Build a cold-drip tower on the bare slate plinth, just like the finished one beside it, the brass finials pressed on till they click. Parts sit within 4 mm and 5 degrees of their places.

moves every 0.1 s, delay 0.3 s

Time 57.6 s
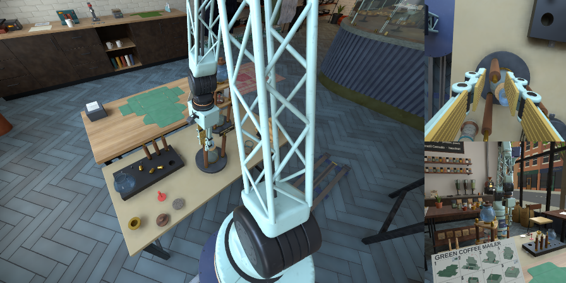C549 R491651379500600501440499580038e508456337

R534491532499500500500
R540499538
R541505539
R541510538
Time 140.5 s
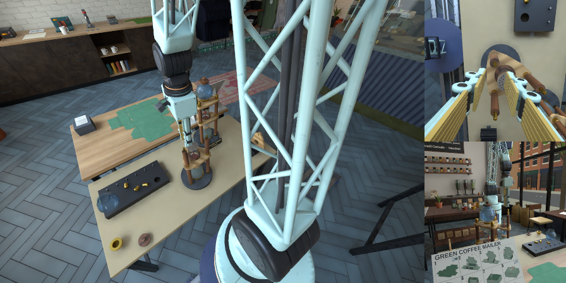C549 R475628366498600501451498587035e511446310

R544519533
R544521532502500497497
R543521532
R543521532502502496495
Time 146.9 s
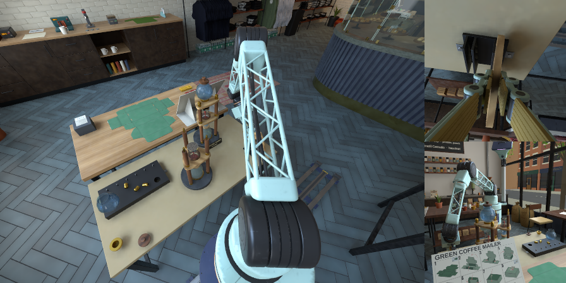C549 R576708448543571444579500561011e538553424

R500453500
R500447500
R500444500
R499443500
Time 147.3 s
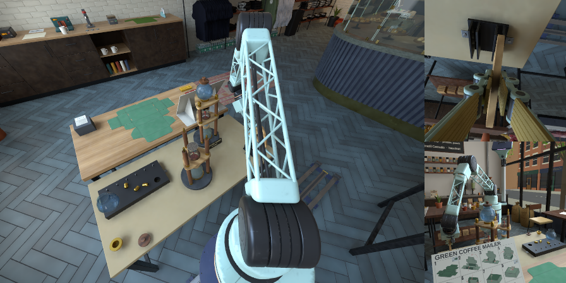C549 R576692447543572445579500561011e538540419

R499443499
R496443498
R492444495
R485447491
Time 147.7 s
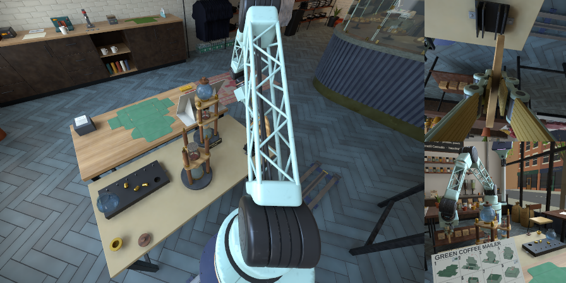C549 R576668447542572445579500561011e538523411

R478450487499500498500
R470457482503499495500
R463465477507498493500
R457475473510497491500
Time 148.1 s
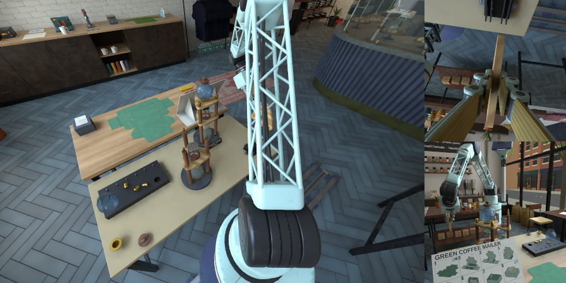C549 R570646444543572446579499561011e534506401

R453483472511497490500
R453490472512496489500
R454495473513496489500
R456499473514496489500
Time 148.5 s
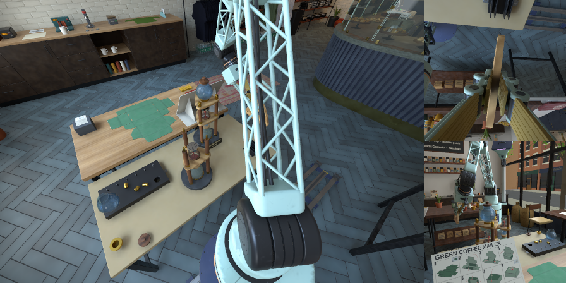C549 R553634433555573460575479563011e518489385

R458501474514497490500
R460500476513497490500
R461500476513497490500
R461501477513496489500
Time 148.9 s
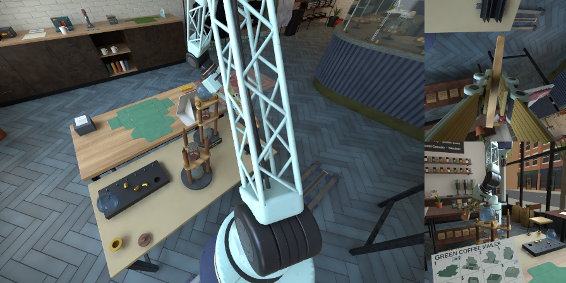C549 R535633422570569480564453561011e499481372

R462501477514496489500
R462500477514496489500
R463500476514496489500
R462501476513496488500
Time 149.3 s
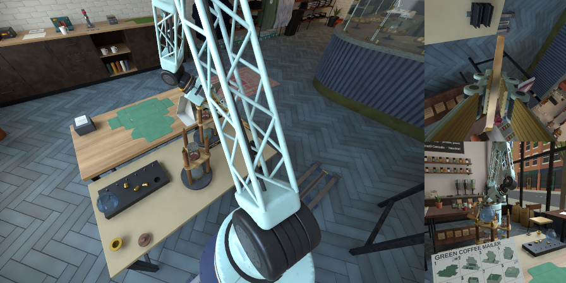C549 R519634412581559499551431552011e479481363

R462501477513497488500
R461500476514497488500
R460500476514496488500
R458501474514496488500
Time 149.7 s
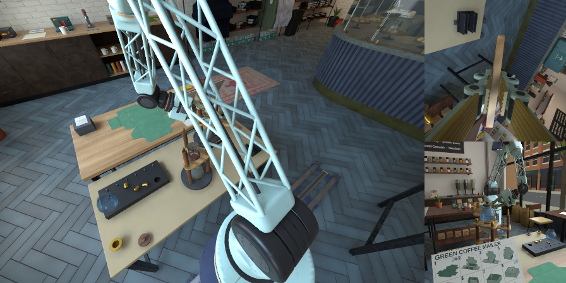C549 R503634402589543517534414539011e457488355

R456502473514497488500
R454502471514497488500
R453503471513497488500
R456504472512497490500
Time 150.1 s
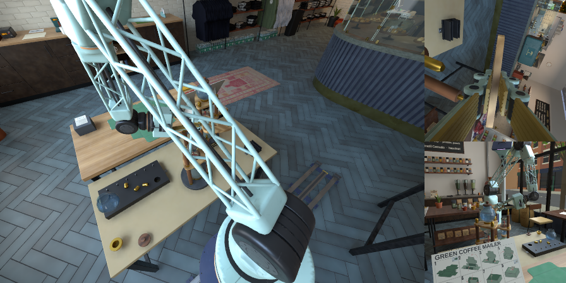C549 R485634391593523530518404520011e433501346

R461506476510498492500
R472508482506498494500
R482508489503499496500
R492505495
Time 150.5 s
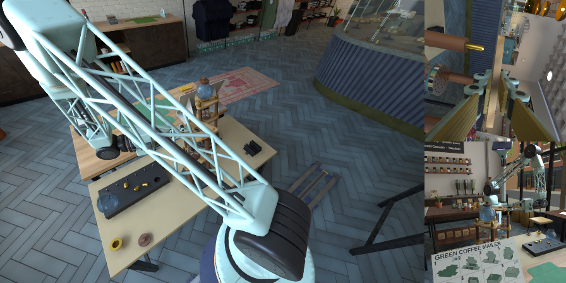C549 R468635381593506537505400505011e416513337

R499502499500501500500
hold
R501500501
hold
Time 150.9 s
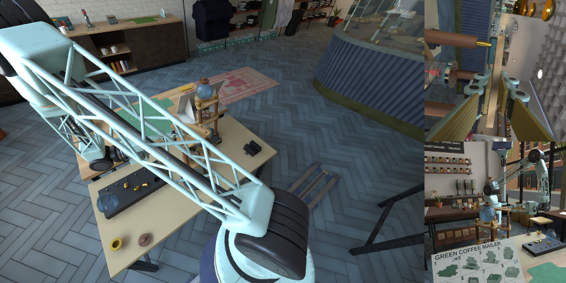C549 R461638376592500538500400500011e407523332

R500501500
R501502500501499499500
R501504500
R500505500
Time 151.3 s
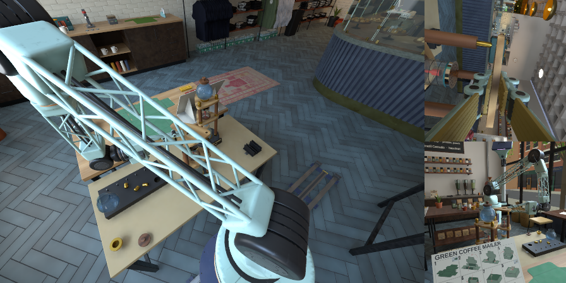C549 R461638376592500538500400500011e407522332

R500505500
R500505500
R500505500
R500506500
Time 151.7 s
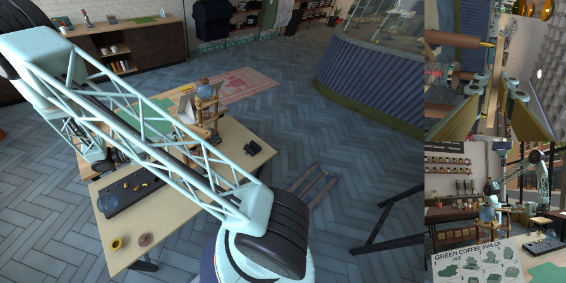C549 R461640376592499539499400499011e406525333

R500506500
R500506500
R500505500
R500505500
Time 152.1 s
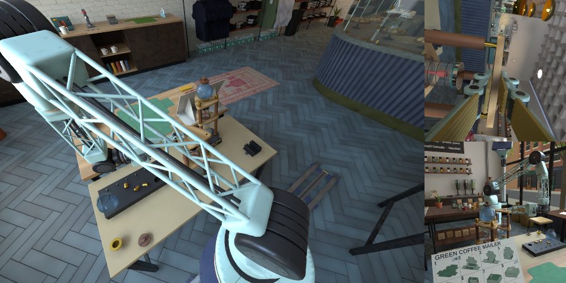C549 R461642376592499539499400499011e405527333

R500505500
R500506500
R500506500
R500506500
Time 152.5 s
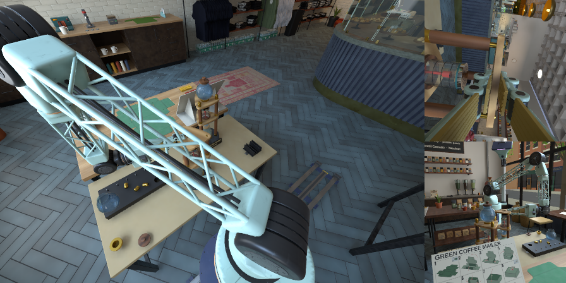C549 R461644376592499539499400499011e404529334

R500505500
R500505500
hold
R500500500500500500500
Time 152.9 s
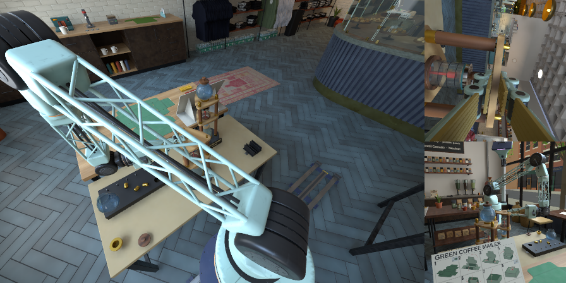C549 R461647376592499539499400499011e403531334

hold
hold
hold
hold
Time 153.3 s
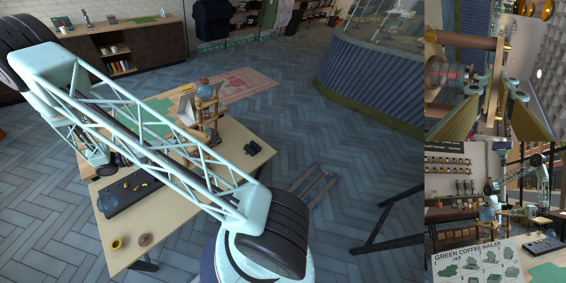C549 R461647376592499539499400499011e403532334

hold
R500500500500500501515
hold
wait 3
R493500497
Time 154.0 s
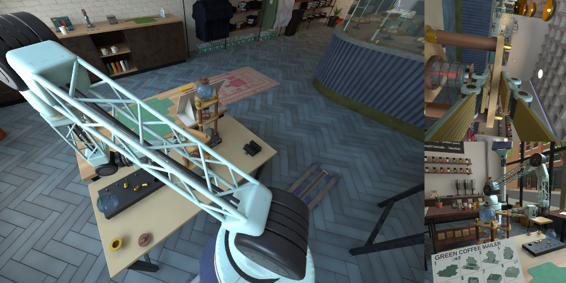C549 R461647376592499539500400499027e403531334

R485500494
R476500490
R472501488500500500503
R469505482499500501500
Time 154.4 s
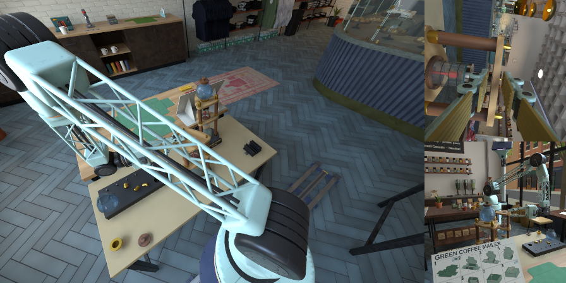C549 R458647375592499539500400499027e402532332

R469511475498499503513
R469518468495498506500
R469524464492497510511
R470526462490496514500
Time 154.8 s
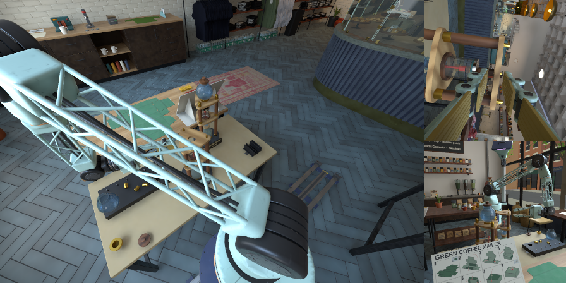C549 R446649368592502539502400501038e397534323

R472526462489496516510
R474525463488497517500
R476525466488497517508
R478523467488497518500
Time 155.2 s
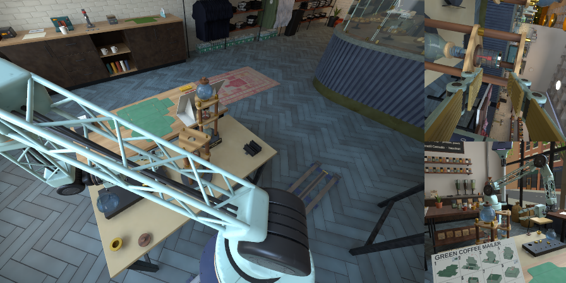C549 R433660352588521543517402514058e394529306

R479523468487497518508
R479522469487498518500
R480522470486498518507
R480521471486497518500
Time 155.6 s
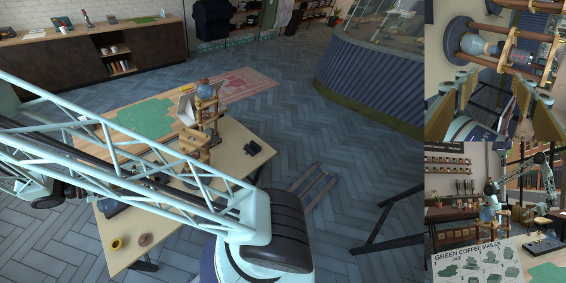C549 R423670338577546544536411530073e396519294

R480520471487497518500
R480521470487497518500
R480521470486497518500
R480521470486497518500
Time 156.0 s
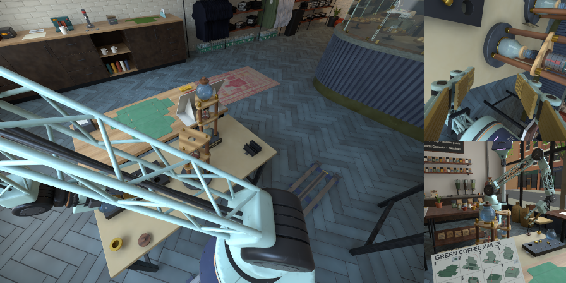C549 R415679326562568538552428546080e401510288

R479521470486497518500
R479522469486497518500
R478523468487497518500
R477524466487496517500
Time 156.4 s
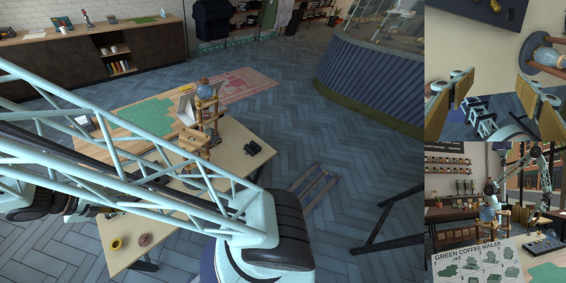C549 R406688313543586528562449559080e406503284

R476525464486496517500
R475527463486497517500
R475528462487497516500
R480523470490497512500
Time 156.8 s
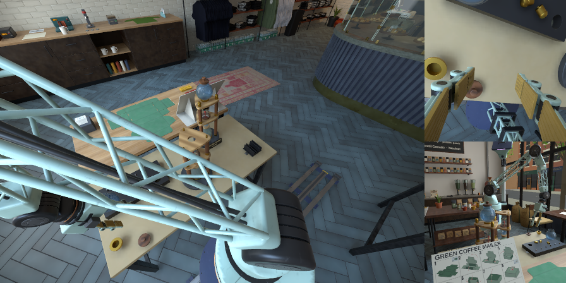C549 R397698299521596516567474569080e406502282

R489516481493499508500
R494511488495500506500
R495510489496500505500
R495511488496499504500
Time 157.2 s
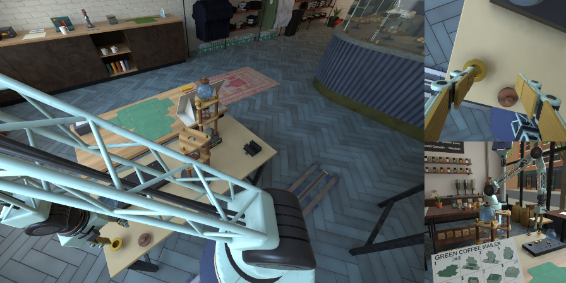C549 R388708286506600505567492574080e403507280

R495512489497499503500
R495513489
R495513491
R498509494
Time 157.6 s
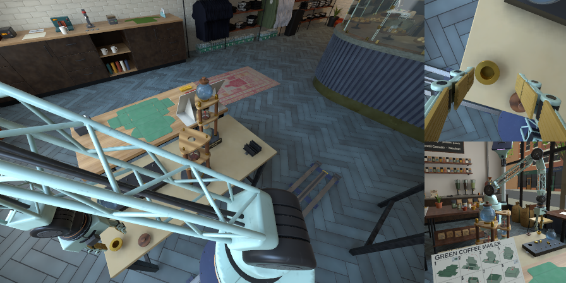C549 R385712282501600501566499575080e400510279

hold
hold
hold
R501504501
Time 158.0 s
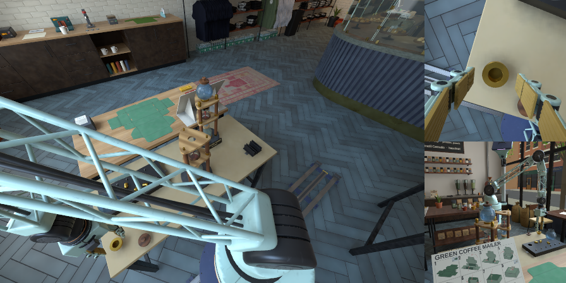C549 R383715279500600501566499575080e398513277

R500508501499500499500
R499510501499500498500
R499510501498500498500
R500512500
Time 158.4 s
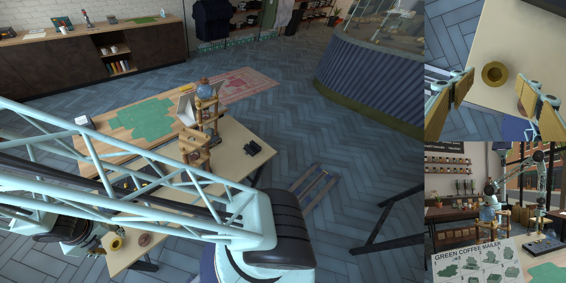C549 R384717279500600500566499575080e397515278

R500513500
R500508500
hold
hold
